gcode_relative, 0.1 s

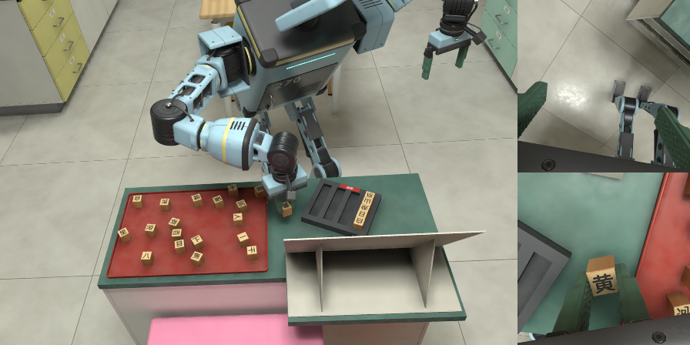R 526 -264 91, -1 -1 -100, -1 -100 1, 25. L 413 312 282, 0 0 -100, 0 -100 0, 110. Base. Camera 1286 -592 1056, -67 23 -71, 40 91 -8

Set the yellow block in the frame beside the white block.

T1 G91 G1 X11.5 Y23.9 Z0.0 A0.0 B-0.1 C-7.7 S0.0
